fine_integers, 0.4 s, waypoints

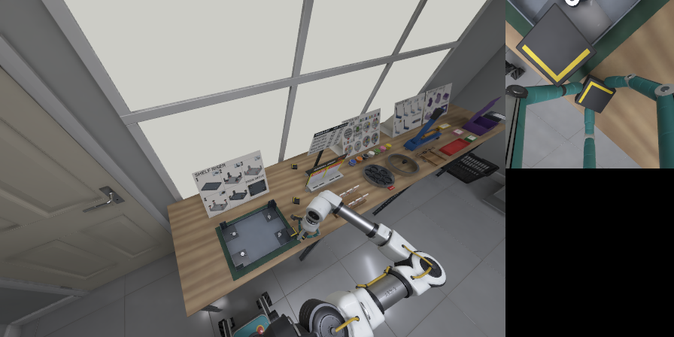R 341 -431 39, 0 0 -100, 30 -95 0, 37, tips 0 -17 197, 26 14 199, -24 13 199. Base. Camera 163 -46 965, 59 -29 -75, -44 -90 0
34125,-43074,3858,-31043,-4758,-11,3655,0,-1687,19715,2617,1443,19894,-2379,1334,19900,0,0,0

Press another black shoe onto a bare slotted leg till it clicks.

34144,-43054,8702,-31048,-4757,-4,2174,0,-61,19127,-150,-78,18971,354,-175,18898,5,34,2
